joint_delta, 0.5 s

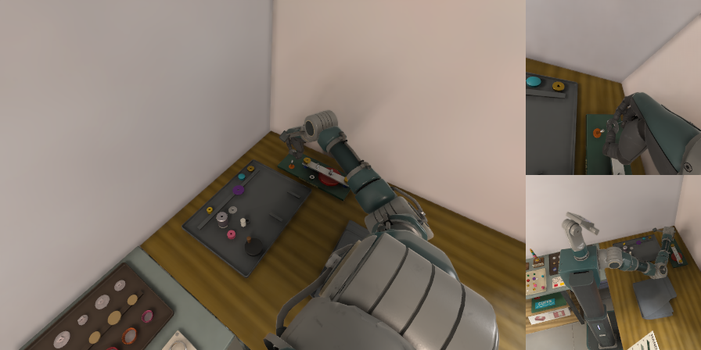R joints 0 50 21 80 43 -62 3, 474 -594 91, 1 -1 -100, 91 -41 1, 12, tips 18 28 107, 18 65 108, 6 44 68, -10 41 61, -22 40 55. Torso joints 763. Base. Head -46 48. Camera 107 -63 682, 47 -48 -75, -72 -70 0

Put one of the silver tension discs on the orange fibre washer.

R506483485457495543477488t500502498i501495498m500500500r500500500l500500500 B500500500
